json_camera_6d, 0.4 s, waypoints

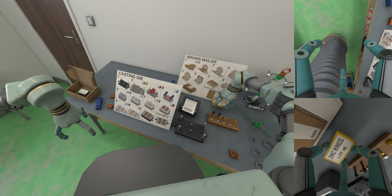R 528 46 757, 0 67 75, -23 73 -65, 52, tips 0 -45 147, 23 18 145, -22 18 145. L -302 139 482, 0 67 75, -13 -74 66, 116, tips 0 66 147, 57 -33 147, -57 -33 146. Base. Head -8 48. Camera 651, 0 -67 -75
{"right": {"position": [0.528, 0.046, 0.757], "rotation": [0.974, 0.167, -0.153, -0.227, 0.728, -0.647], "gripper": 0.052, "thumb": [0.000, -0.045, 0.147], "index": [0.023, 0.018, 0.145], "middle": [-0.022, 0.018, 0.145]}, "left": {"position": [-0.302, 0.139, 0.482], "rotation": [-0.991, 0.101, -0.088, -0.134, -0.738, 0.661], "gripper": 0.116, "thumb": [0.000, 0.066, 0.147], "index": [0.057, -0.033, 0.147], "middle": [-0.057, -0.033, 0.146]}, "base": [0.000, 0.000, 0.000], "head": [-0.140, 0.836]}

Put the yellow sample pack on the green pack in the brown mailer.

{"right": {"position": [0.473, 0.021, 0.652], "rotation": [0.975, 0.165, -0.151, -0.224, 0.726, -0.651], "gripper": 0.037, "thumb": [0.000, -0.031, 0.144], "index": [0.017, 0.010, 0.143], "middle": [-0.017, 0.009, 0.142]}, "left": {"position": [-0.302, 0.139, 0.481], "rotation": [-0.991, 0.102, -0.088, -0.134, -0.739, 0.660], "gripper": 0.116, "thumb": [0.000, 0.066, 0.146], "index": [0.057, -0.033, 0.146], "middle": [-0.057, -0.033, 0.146]}, "base": [0.000, 0.000, 0.000], "head": [-0.139, 0.836]}
